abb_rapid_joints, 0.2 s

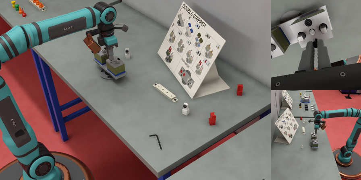R joints -3 -12 107 0 85 -169, 538 23 141, 0 0 -100, -15 -99 0, 8. Base. Camera -163 -1333 1119, 41 67 -62, 82 -57 -8
MoveAbsJ [-2.8,-11.5,106.8,-0.2,84.6,-168.8], vmax, fine, tool0;
g_MoveTo 8.4;
Set_base [0.0,0.0,0.0];

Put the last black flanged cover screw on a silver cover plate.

MoveAbsJ [-2.7,-11.6,107.2,0.2,84.2,-169.5], vmax, fine, tool0;
g_MoveTo 0.0;
Set_base [0.1,0.2,0.0];
